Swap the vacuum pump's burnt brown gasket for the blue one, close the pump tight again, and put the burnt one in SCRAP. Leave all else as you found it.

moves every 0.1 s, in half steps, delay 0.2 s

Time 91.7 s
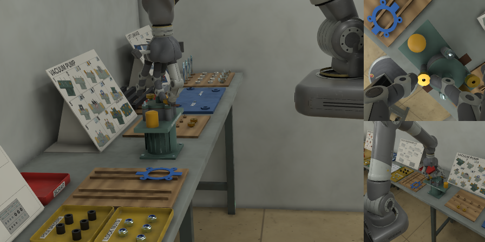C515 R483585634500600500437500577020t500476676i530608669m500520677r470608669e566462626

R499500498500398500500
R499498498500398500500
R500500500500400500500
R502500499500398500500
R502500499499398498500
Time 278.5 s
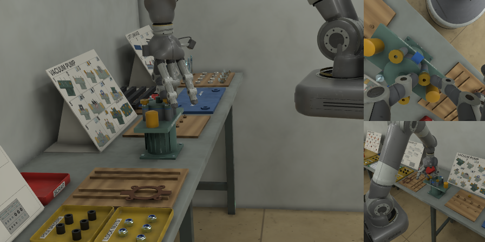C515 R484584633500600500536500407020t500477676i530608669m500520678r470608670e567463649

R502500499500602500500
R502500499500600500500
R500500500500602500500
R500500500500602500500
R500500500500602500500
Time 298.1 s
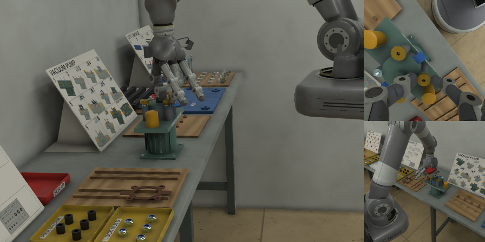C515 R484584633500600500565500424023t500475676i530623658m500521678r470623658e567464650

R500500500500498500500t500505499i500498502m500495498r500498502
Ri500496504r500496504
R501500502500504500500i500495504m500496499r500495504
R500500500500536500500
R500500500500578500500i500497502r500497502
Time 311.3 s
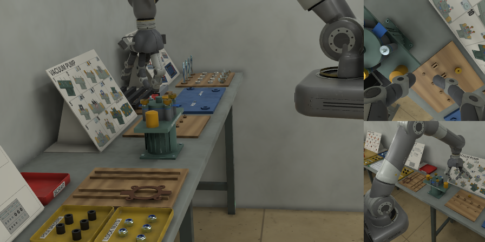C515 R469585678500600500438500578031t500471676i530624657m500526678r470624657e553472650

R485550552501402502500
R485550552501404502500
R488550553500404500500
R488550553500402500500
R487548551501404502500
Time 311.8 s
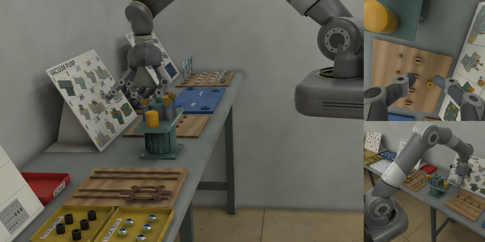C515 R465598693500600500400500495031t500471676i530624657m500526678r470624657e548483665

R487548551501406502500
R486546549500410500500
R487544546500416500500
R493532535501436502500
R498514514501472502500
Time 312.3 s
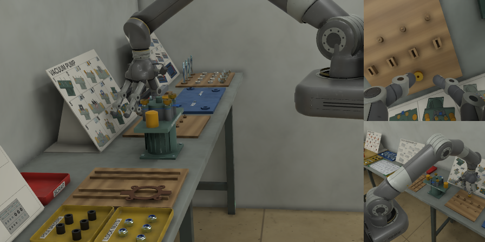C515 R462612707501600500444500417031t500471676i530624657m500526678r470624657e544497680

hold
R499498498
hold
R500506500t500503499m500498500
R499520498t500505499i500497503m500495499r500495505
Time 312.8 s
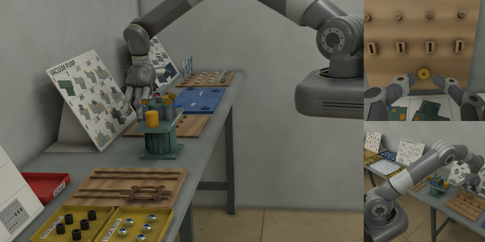C515 R461616712500600500470500405031t500471676i530624657m500526678r470624657e544502683

R499528498t500502499i500500499m500498499r500499500
R500528500i500501499m500500501r500501499
R500520500t500499500m500501501
hold
R500502500
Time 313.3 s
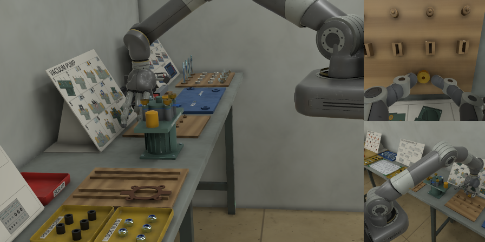C515 R460622711500600500470500405026t500474675i530623658m500524677r470622659e542505684

Rt500503501m500496500
Rt500504500m500495500
Rt500504500m500495500
Rt500505500m500495500
Rt500502499i500498501m500496498r500499501
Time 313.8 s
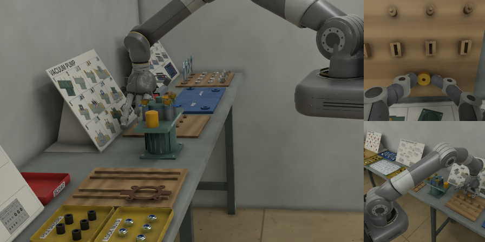C515 R460623711500600500470500405023t500475676i530625657m500522678r470625657e542505684

Rt500503499i500495504m500494498r500493506
Rt500504499i500493506m500493498
Ri500493506r500492506
Ri500492506r500492506
Ri500493505r500492506
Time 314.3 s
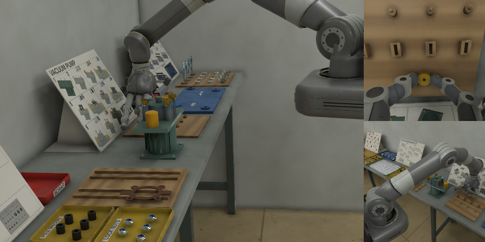C515 R460623711500600500470500405020t500477676i530621660m500520678r470620661e542505684

Ri500494504r500493505
R500496500i500494504
R500478500500498500500
R500456496500496500500
R503432479500490500500
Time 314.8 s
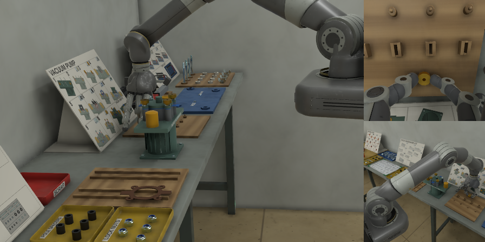C515 R460623711500600500470500405020t500477676i530611668m500520678r470610669e542505684

R506416462500484500500
R505406451500480500500
R506402448499476498500
R506404444499472498500
R509408436499468498500e532452473
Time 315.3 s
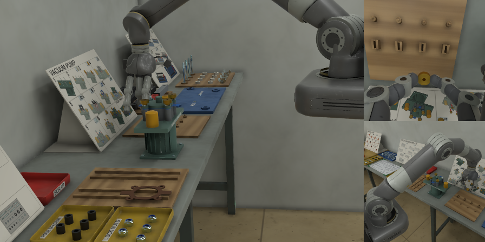C515 R461603704499600501481501402020t500477676i530608669m500520678r470609669e548492679

R512422421499458498500
R514438411499450498500
R518460400499440498500
R522480394499434498500
R522496394499434498500
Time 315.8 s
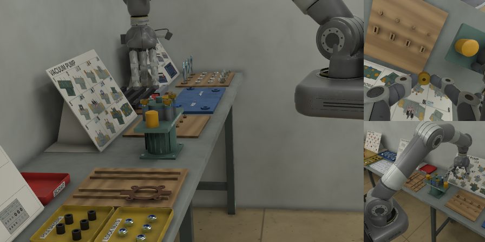C515 R464581685500600501518501402020t500477676i530608669m500520678r470609669e557478670

R520504399497436499500
R518506418497448499500
R514504442499462498500
R507502470500480500500
hold
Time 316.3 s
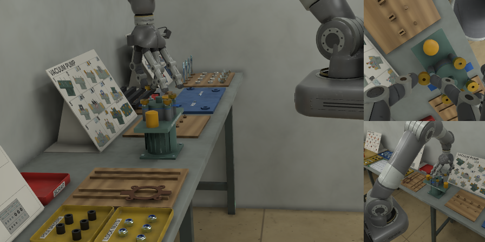C515 R470579657500600501570501429020t500477676i530608669m500520678r470609669e561472664

hold
R498500501497500499500
hold
R500500500
R502502499
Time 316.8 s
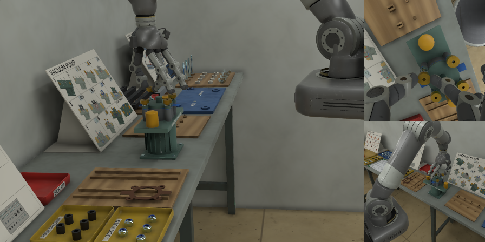C515 R471579653500600500576500436020t500477676i530608669m500520678r470609669e561472663

R500510500
R500520500
R500522500
R500516500500508500500
R500508500500544500500
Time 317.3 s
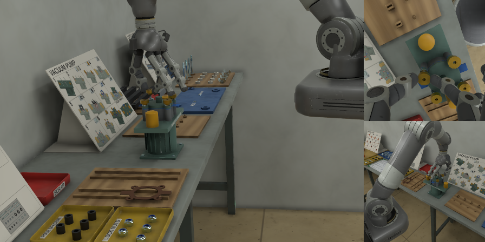C515 R471582653500600500576500436020t500477676i530608669m500520678r470609669e560472664

R500502500500584500500
R500500500500600500500
R500502500500602500500
R500502500500602500500
R500500500500602500500
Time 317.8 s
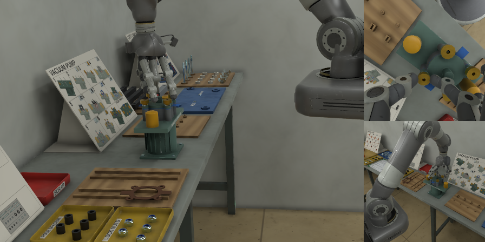C515 R470584653500600500533500405020t500476676i530608669m500520678r470609669e559472660

R500500500500602500500
R501502502500602500500
R501502502500602500500
R501500502500602500500
R501500502500602500500
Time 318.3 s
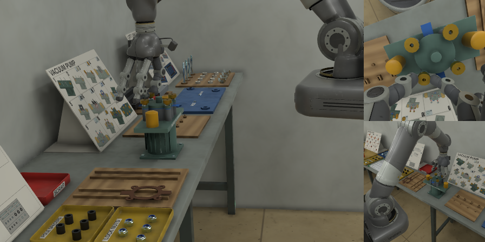C515 R470584653500600500438500421020t500477676i530608669m500520678r470609669e558470653

R501500502500602500500
R500500500500600500500
R502502499500600500500
R503502501500602500500
R502500499500602500500e497498486
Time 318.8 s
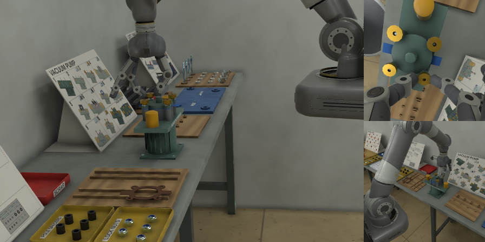C515 R470584654500600500400500509020t500477676i530608669m500520678r470609669e557468646

R502500499500602500500
R502502499500602500500
R502502499500602500500
R500500500500602500500
R502500499500602500500
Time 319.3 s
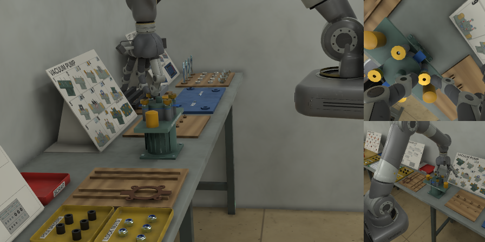C515 R470584654500600500453500588020t500477676i530608669m500520679r470609669e556468641

R502500499500600500500
R502500499500602500500
R500502500500602500500
R500502500500602500500
R502500499500602500500
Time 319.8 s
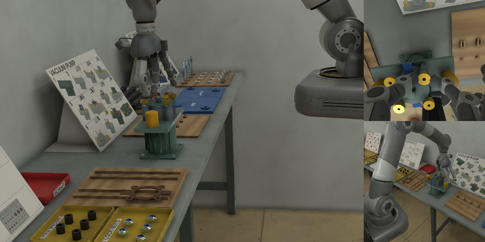C515 R471584653500600500549500587020t500477676i530608669m500520679r470609669e555468634

R502500499502600499500m500494498r500499500
R500500500502602499500t500502499m500498499
R500500500500604500500t500501500m500501500r500501500
R500500500500574500500t500499500m500502500r500501500
R500500500500530500500t500497500m500503500
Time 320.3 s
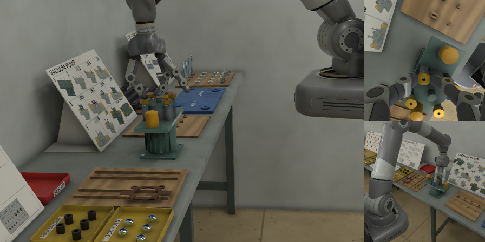C515 R471584653500600500600500507020t500476676i530608669m500520678r470608669e554469627

Rm500503500
hold
R500500500500496500500i500502499r500502499
R500500500500466500500i500509494r500509494
R501500502500422500500t500501500i500512491r500511491
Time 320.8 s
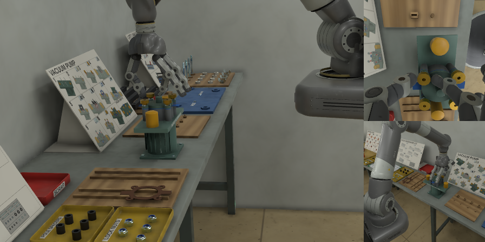C515 R471584653500600500596500473027t500473677i530608669m500524679r470609669e553469624

R502498504500400500500t500501499i500512491r500509493
R501496502500396500500i500508493m500499499r500505496
R500496500500398500500r500508493
R500498500500400500500i500502498r500505496
R500498500498398501500e507496532
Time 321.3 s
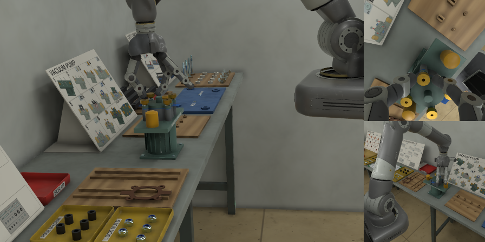C515 R471584654500600500591500542027t500474676i530622659m500524678r470619662e554468629

R500498500498398501500
R499498503500398500500r500501499
R498500501500398500500r500502498
R499500498500400500500
R500500500500400500500r500503497
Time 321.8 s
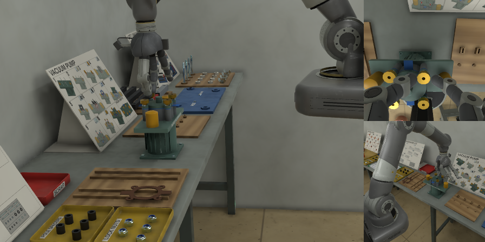C515 R471583654500600500514500599025t500474676i530624657m500523678r470622659e556467637

R500498500500398500500
R500500500499398498500i500501500
R500500500499398498500
R500500500500400500500
R500500500500400500500
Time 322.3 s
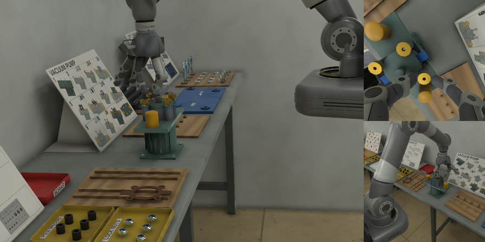C515 R470583654500600500425500566025t500474676i530625657m500523678r470622659e557468643

R501500497500398500500
R500500500500398500500
R500502500500398500500
R500502500499400498500
R502502499499400498500
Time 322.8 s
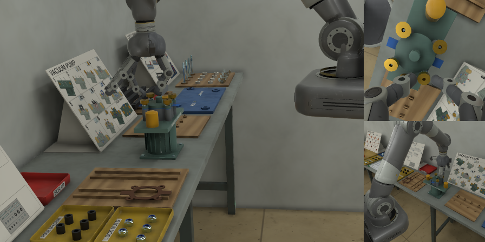C515 R470583653500600500404500473025t500474676i530624658m500523678r470622659e558468649

R500502500500398500500
R500502500500398500500
R500500500500400500500e504508531
R502500499500400500500
R503502501500398500500
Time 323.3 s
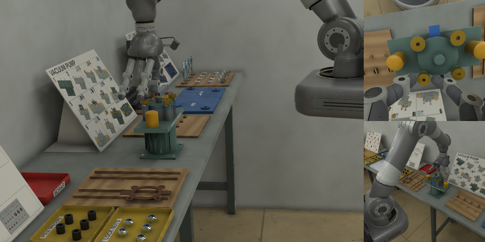C515 R470584653500600500470500404026t500474676i530624658m500523678r470622659e558470655

R500502500500398500500t500504500m500496500r500502498
R500502500500400500500t500499500
R500500500500420500500t500499500m500496500
R502500499500460500500m500499500r500503497
R500500500t500504499i500500499m500497499r500502498
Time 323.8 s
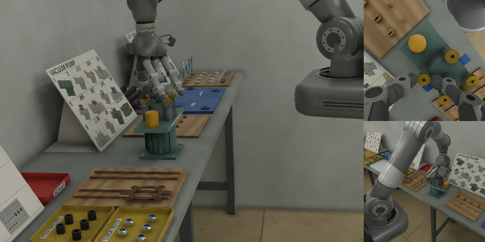C515 R471584653500600500564500423022t500475676i530624658m500521678r470621660e559472663

Ri500497503m500496498r500499501
Ri500495504r500498502
R500500500500520500500i500496503r500497502
R500500500500562500500i500497503m500496499r500497502
R500500500500592500500i500495504r500498502
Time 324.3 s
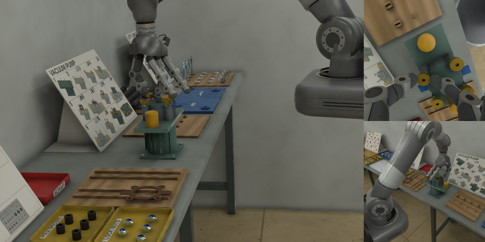C515 R471584653500600500576500435021t500475676i530620662m500520677r470619662e559473664

R499498498500602500500i500496503r500495504
R500498500500602500500i500499501
R498500501500602500500r500498502
R498500501500602500500
R500500500500602500500r500502498
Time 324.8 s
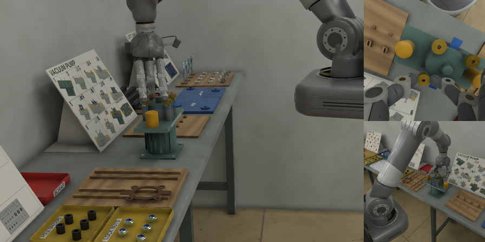C515 R470584653500600500505500400021t500475675i530612668m500520677r470613666e559471658

R500500500500602500500
R501500502500600500500
R501500502500600500500
R501500502500602500500
R501500502500602500500
